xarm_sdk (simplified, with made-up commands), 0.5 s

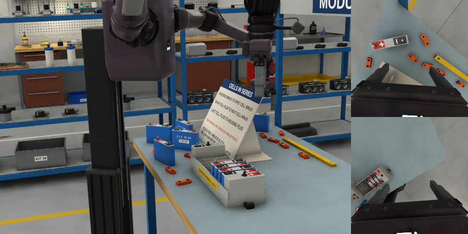R 454 -378 417, 0 0 -100, 0 -100 0, 110. L 413 615 143, -1 -1 -100, 84 -54 0, 110. Base. Camera 508 -1556 638, -22 95 -24, 98 22 -3
right.set_servo_cartesian([453.7, -378.1, 417.3, 179.9, 0.1, 0.0])
right.set_gripper_position(850)
left.set_servo_cartesian([413.4, 615.2, 142.6, 180.0, 0.7, 57.5])
left.set_gripper_position(850)
base.move(0.0, 0.0, 0.0)

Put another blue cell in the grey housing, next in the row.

right.set_servo_cartesian([453.9, -378.0, 417.3, 179.9, 0.1, 0.0])
left.set_servo_cartesian([387.7, 702.3, 142.4, 180.0, 0.5, 72.8])
base.move(-0.1, 0.0, 0.0)
